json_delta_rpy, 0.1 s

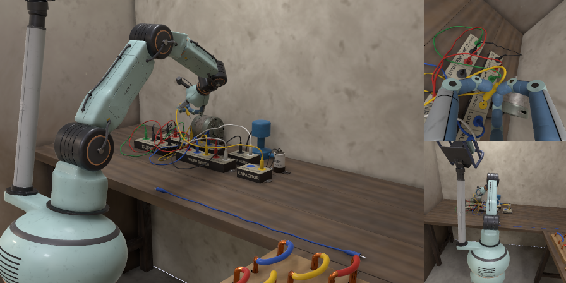R 588 232 169, 14 75 -64, 99 -8 13, 6, tips 0 -14 131, 7 7 129, -6 8 130. Base. Camera -760 -1102 560, 72 64 -26, 66 -75 -1

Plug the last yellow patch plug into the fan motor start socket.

{"arm": {"position": {"x": 12.8, "y": -0.3, "z": -15.8}, "rotation": {"roll": 0.9, "pitch": 0.7, "yaw": 0.0}, "grip": 0.00}}
